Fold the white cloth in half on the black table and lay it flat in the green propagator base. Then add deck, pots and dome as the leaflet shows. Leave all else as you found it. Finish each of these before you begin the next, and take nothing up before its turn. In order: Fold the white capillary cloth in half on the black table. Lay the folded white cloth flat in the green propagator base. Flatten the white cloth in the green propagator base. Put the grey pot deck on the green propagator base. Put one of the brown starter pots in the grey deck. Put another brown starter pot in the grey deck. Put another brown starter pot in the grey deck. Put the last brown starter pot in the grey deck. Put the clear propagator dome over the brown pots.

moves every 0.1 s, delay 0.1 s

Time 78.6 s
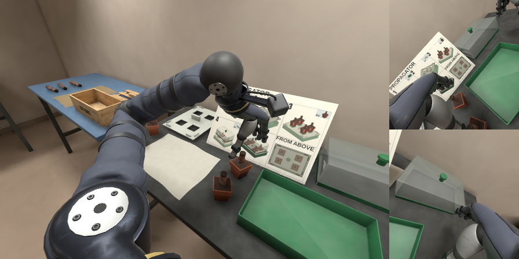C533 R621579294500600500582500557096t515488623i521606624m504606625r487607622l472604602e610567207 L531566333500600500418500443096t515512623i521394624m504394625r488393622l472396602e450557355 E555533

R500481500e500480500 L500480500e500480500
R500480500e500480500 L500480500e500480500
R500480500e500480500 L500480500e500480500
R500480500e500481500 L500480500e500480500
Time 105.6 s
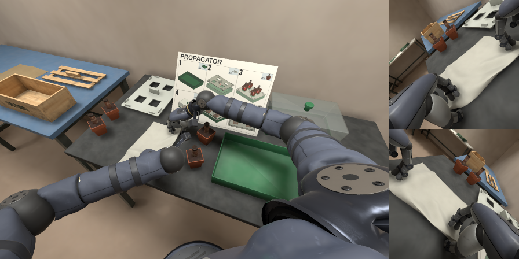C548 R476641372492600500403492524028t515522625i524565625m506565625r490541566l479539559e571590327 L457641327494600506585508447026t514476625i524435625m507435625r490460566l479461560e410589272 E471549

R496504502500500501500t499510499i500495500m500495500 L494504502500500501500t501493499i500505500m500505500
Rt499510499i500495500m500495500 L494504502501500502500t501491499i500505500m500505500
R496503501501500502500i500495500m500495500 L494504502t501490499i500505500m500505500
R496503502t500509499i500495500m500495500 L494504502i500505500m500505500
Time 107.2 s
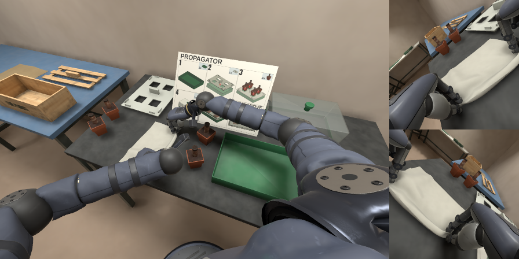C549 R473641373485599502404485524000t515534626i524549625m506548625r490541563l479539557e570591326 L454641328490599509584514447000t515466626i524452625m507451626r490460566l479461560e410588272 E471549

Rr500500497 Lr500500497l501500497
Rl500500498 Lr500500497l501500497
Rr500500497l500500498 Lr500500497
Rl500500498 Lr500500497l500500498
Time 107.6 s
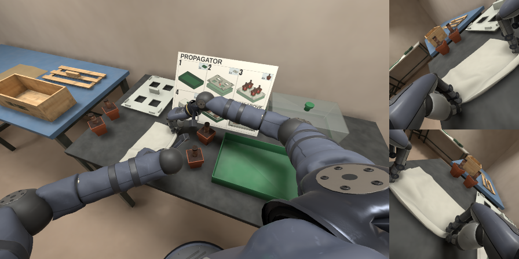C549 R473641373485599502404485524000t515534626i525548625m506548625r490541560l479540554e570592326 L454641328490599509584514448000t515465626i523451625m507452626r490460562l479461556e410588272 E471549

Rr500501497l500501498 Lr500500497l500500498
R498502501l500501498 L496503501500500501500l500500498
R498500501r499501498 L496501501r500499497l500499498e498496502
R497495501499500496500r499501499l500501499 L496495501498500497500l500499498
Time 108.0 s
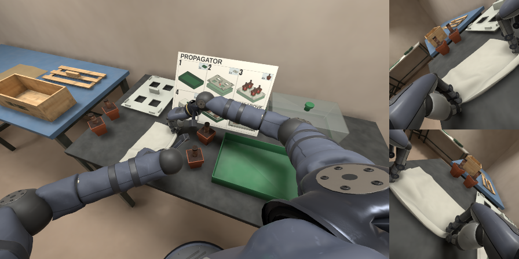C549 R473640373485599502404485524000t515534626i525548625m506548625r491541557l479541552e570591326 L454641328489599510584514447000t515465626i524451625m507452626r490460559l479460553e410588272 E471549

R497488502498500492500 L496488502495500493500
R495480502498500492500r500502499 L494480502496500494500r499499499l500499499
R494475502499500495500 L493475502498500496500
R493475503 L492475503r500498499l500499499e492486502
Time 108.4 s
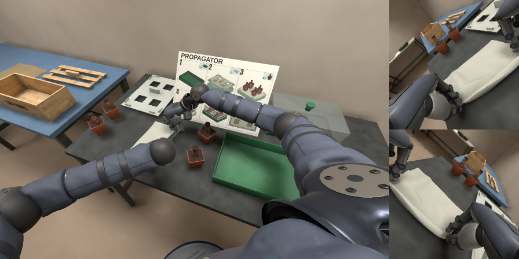C549 R472634373495600499403495524000t515535626i525549625m506548625r490543556l478542551e567588329 L452634328497600505585505447000t515465626i524451625m507451626r490459557l478459551e407585272 E471549

R493478503500500499500 L493479503e493482504
R495487502 L496488502499500500500e495487503
hold
hold
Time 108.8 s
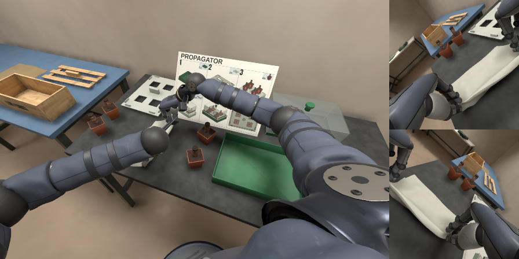C549 R469627374496600499403497524000t515535626i525549625m506548625r490543556l478542551e563585332 L450627329498600503585504447000t515465626i524451625m507451626r490457556l478458551e403579273 E471549

R501500500
hold
hold
hold
R497491501500501500500 L496491501500501500500e495488502
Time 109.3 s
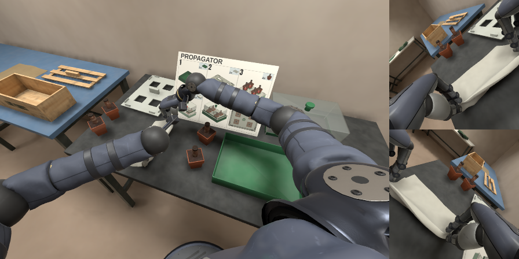C549 R469627374496600499403497524000t515535626i525549625m506548625r490543556l478542551e563585332 L450627329498600503585504447000t515465626i524451625m507451626r490457556l478458551e403579273 E471549

R494480503500502500500 L491480503500502500500e489474503
R490471503500503500500 L485471506500503500500e484463502
R488466503500503500500 L483466506500504500500e483465499
R488464501500504500500 L481463505500505500500e481470494
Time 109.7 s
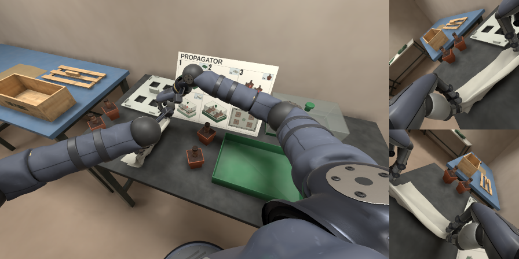C549 R466617375496600499404497528000t515535626i525549625m506548625r490543556l478542551e561582334 L445618331498600504583504444000t515465626i524451625m507451626r490457556l478458551e399569274 E471549

R489464498500506500500 L480463503500506500500
R489463493500508500500 L478463500500507500500
R489462488500509500500 L477463498500509500500
R489462485500510500500 L475462496500511500500
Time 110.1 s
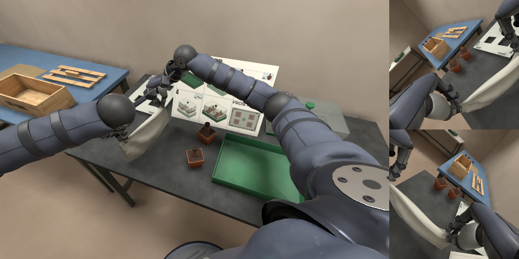C549 R460599373496600500408496539000t515535626i525549625m506548625r490543556l478542551e556575338 L435599332498600504575504434000t514465626i524451625m507451626r490457556l478458551e388555267 E471549

R489463483500511500500e490482507 L474463495500511500500e476478476
R489463483500512500500e496488504 L475463495500511500500t502483495e477478475
R490463483500512499500m499494497e485482506 L475463495500512500500
R490464483500511499500 L475464495500511500500
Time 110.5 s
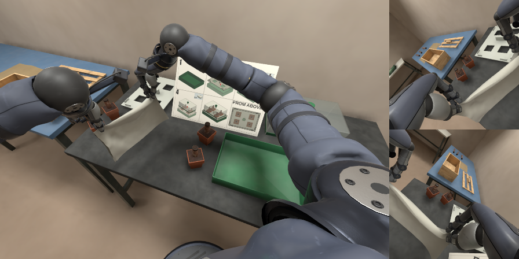C549 R456584367495600500415496553000t515535626i525549625m506548625r490543556l478542551e553570340 L425584330499600504564504423000t514465626i524451625m507451626r490457556l478458551e380548260 E471549

R490466484500510500500 L476466495500510500500
R493474488500508500500 L482474496500508500500
R495483492500505499500 L488483498500506500500
R498492497 L495492499
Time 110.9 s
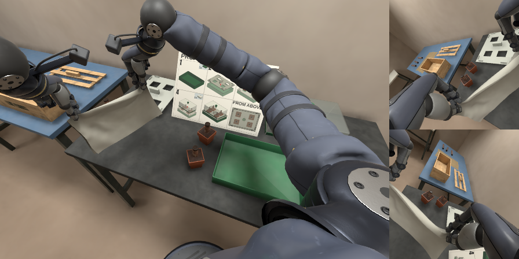C549 R453571361496600501424496564000t515535626i525549625m506548625r490543556l478542551e546562342 L416572328499600504553504415000t514465626i524451625m507451626r490457556l478458551e374543250 E471549

R500497500500501500500 L499497500
R501500500
hold
hold
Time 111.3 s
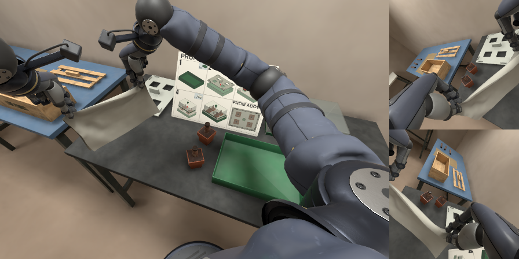C549 R452570360496600501425496566000t515535626i525549625m506548625r490543556l478542551e544560342 L415570328499600504552504414000t514465626i524451625m507451626r490457556l478458551e373542248 E471549

hold
hold
hold
hold
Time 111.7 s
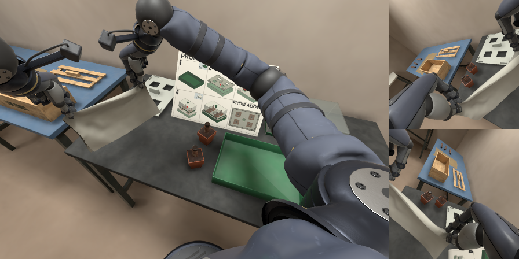C549 R452570360496600501425497566000t515535626i525549625m506548625r490543556l478542551e544561342 L415570328499600504552504414000t514465626i524451625m507451626r490457556l478458551e373542248 E471549

L500500500
hold
hold
hold
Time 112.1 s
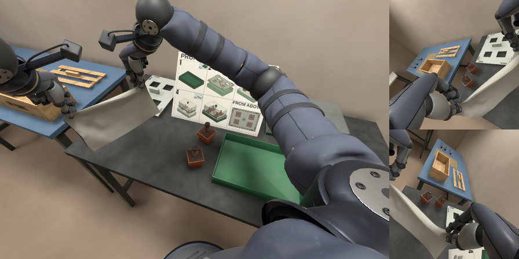C549 R452570360496600501425497566000t515535626i525549625m506548625r490543556l478542551e544561342 L415570328499600504552504414000t514465626i524451625m507451626r490457556l478458551e373542249 E471549

B500500499
B500500494
B500500485
B500500475
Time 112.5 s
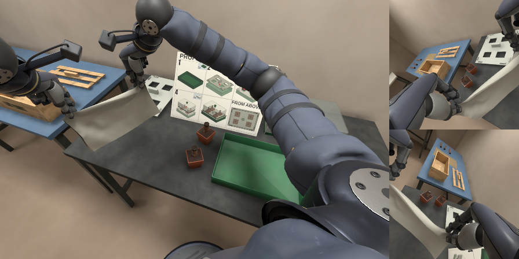C549 R453570360497600501425497566000t515535626i525549625m506548625r490543556l478542551e543561342 L415570328499600504552504414000t514465626i524451625m507451626r490457556l478458551e373542248 E471549

R502500501 L502500501 B500500466
B500500458
B500500451
R501499500 B500500444
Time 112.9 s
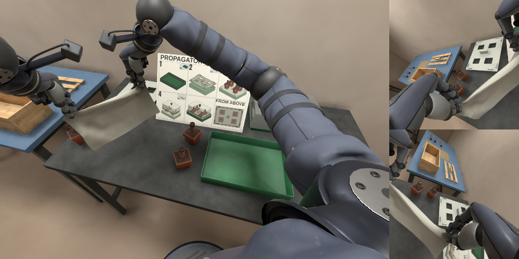C549 R453570360497600501425497566000t515535626i525549625m506548625r490543556l478542551e542561343 L415570328499600504552504414000t514465626i524451625m507451626r490457556l478458551e372542246 E471549

L501499500 B500500438
B500500433
R502500500 B500500428
B500500424
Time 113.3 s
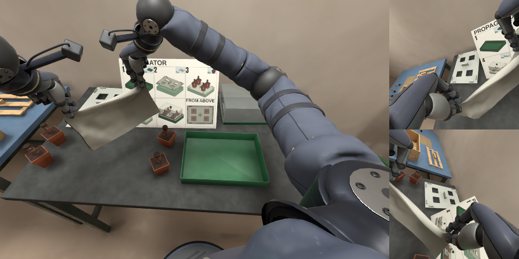C549 R453570360497600501425497566000t515535626i525549625m506548625r490543556l478542551e544561342 L415570328499600504552504414000t514465626i524451625m507451626r490457556l478458551e373542249 E471549

B500500422
B500500421
B500500420
B500500421
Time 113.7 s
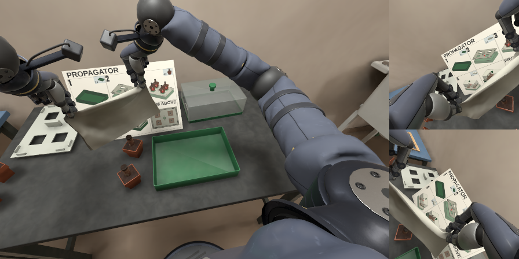C549 R453570360496600501425497566000t514535626i525549625m506548625r490543556l478542551e540561343 L415570328499600504552504414000t514465626i524451625m507451626r490457556l478458551e372542245 E471549

L501500500 B500500423
B500500426
L500500499 B500500430
B500500436
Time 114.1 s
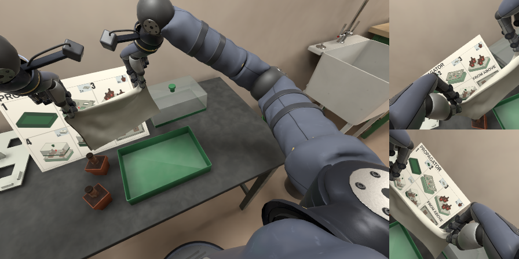C549 R453570360496600501425497566000t514535626i525549625m506548625r490543556l478542551e541561343 L415570329499600504552504414000t513464626i524451625m507451626r490457556l478458551e372542245 E471549

B500500442
B500500448
R499500500 L499500499 B500500455
B500500463
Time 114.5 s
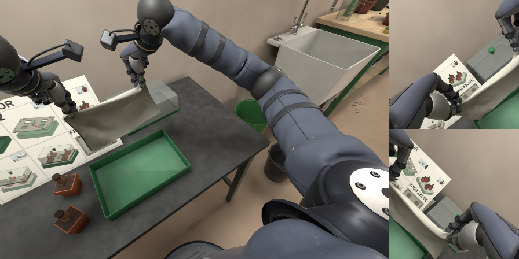C549 R453570360496600501425496566000t514535626i525549625m506548625r490543556l478542551e542561343 L415570328499600504552504414000t513464626i523451625m507451626r490457556l478458551e372542247 E471549

R499500499 B500500472
L499499499 B500500481
R499499499 B500500490
R498499499 L498500499
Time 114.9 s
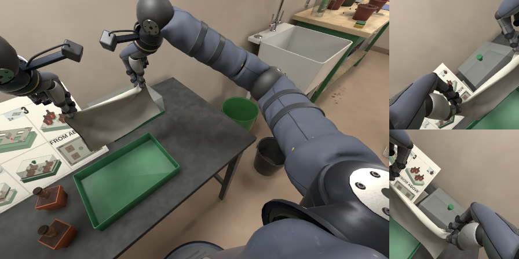C549 R453570360496600501425496566000t514535626i525549625m506548625r490543556l478542551e543561342 L415570328499600504552504414000t513464626i523451625m507451626r490457556l478458551e373542248 E471549

hold
L499500499
hold
hold
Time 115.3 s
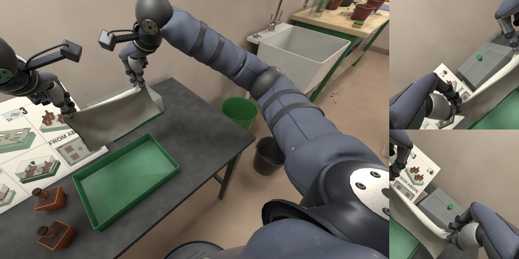C549 R452570360496600501425497566000t514535626i525549625m506548625r490543556l478542551e544561342 L415570328499600504552504414000t513464626i523451625m507451626r490457556l478458551e373542249 E471549

hold
hold
hold
hold
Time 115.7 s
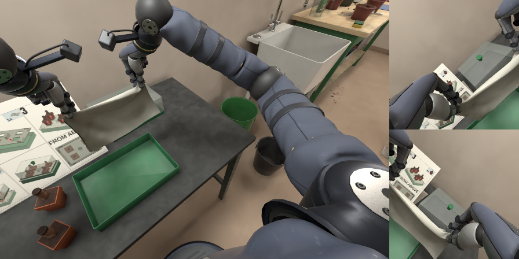C549 R452570360496600501425497566000t514535626i525549625m506548625r490543556l478542551e544560342 L415570328499600504552504414000t513464626i523451625m507451626r490457556l478458551e373542248 E471549

hold
hold
hold
R499501499 L499501499
R492506495 L492505495
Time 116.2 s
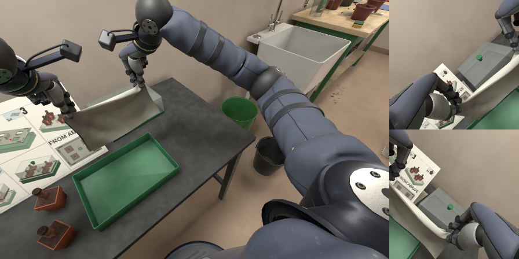C549 R452570360496600501425497566000t514535626i525549625m506548625r490543556l478542551e544560342 L415570328499600504552504414000t513464626i523451625m507451626r490457556l478458551e373542248 E471549

R483513491 L484511491
R474521486500499500500 L474519486500499500500
R468528483 L469526482
R472534486500499500500 L474530485
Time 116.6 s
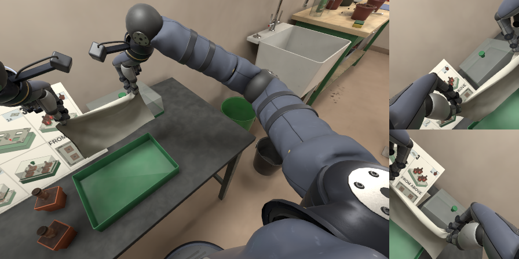C549 R445575356496600501424497565000t514535626i525549625m506548625r490543556l478542551e538563341 L408575325499600504552504415000t513464626i523451625m507451626r490457556l478458551e369546242 E471549

R481537491 L481533490
R491540496 L490535496e495514485
R497540499 L497536499e498513492
R500537499 L501534498e500514496
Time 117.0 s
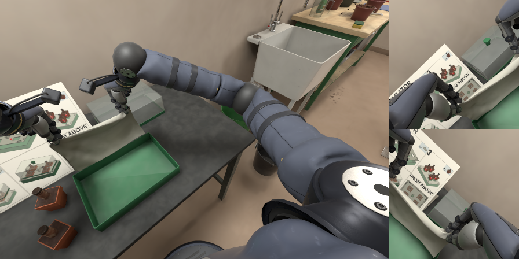C549 R437591352497600501424497564000t514535626i525549625m506548625r490543556l478542551e533571339 L399589320499600504552504415000t513464626i523451625m507451626r490457556l478458551e365552232 E471549

R503533496 L503531495
R509529489 L508527490
R514524485 L513524485
R518521481 L517522481
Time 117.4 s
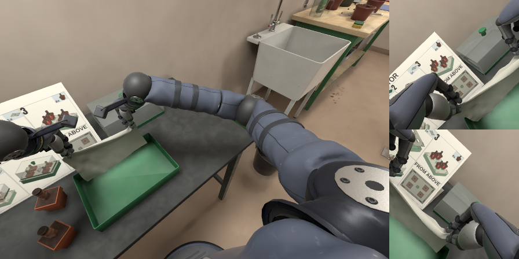C549 R438607350497600501424497564000t514535626i525549625m506548625r490543556l478542551e537580337 L401604318499600504552504415000t513464626i523451625m507451626r490457556l478458551e365559230 E471549

R520521480e520511496 L519521479
R519521480e520510496 L519522480
R517522481e518511494 L518524481
R516523482 L517525482
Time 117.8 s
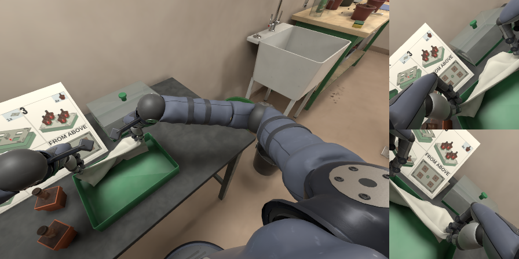C549 R446616341496600501424496564000t514535626i525549625m506548625r490543556l478542551e546585335 L409614309499600504552504415000t513464626i523451625m507451626r490457556l478458551e365565228 E471549

R517523483 L516527483e503513499
R517523483 L516527483e503513500
R516523484 L516527483
R516524483 L516527483
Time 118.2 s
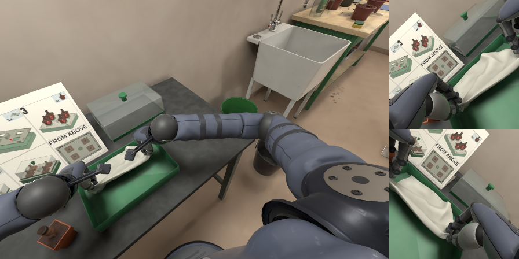C549 R453627333496600501424496564000t514535626i525549625m506548625r490543556l478542551e553590331 L416625301499600504552504415000t513464626i523451625m507451626r490457556l478458551e366571227 E471549

R516523483 L516526484
R513519486 L513521486
R510514490 L509515490
R505507495 L505509494
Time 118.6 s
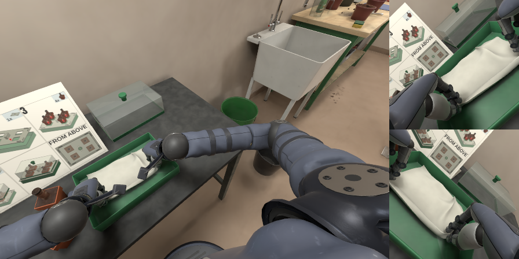C549 R460636326496600501424496564000t514535626i525549625m506548625r490543556l478542551e560595327 L423636294499600504552504415000t513464626i523451625m507451626r490457556l478458551e369578226 E471549

R501502499
hold
hold
R501501499 L501500500
R502501498t501515496i498496499m500497498r500499502l500499501 L501501499t503486496i499504499m499505497r499501502l500501501
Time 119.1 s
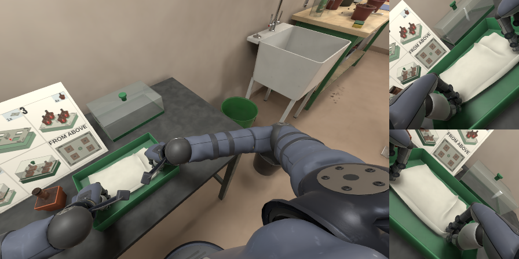C549 R461638325496600501424497564000t514535626i525549625m506548625r490543556l478542551e561596326 L424639293499600504552504415000t513464626i523451625m507451626r490457556l478458551e369580226 E471549

R503501498t501504498i499507501m500507500r500498505l501498505 L502501497t502498498i501493501m499494499r500502507l501501503
R503501497t501505498i499504500m500505500r500496507 L502501496t502496498i500495500m499496499r500502506l501502507
R502500497t501496498i499508499m500513500r500498507l501498506 L503501497t501505499i500490500m499487500l500501505
R502500497t500491499i500518500m500515500l500499504 L503500497t501510499i500484499m499486499r500500502l500501503
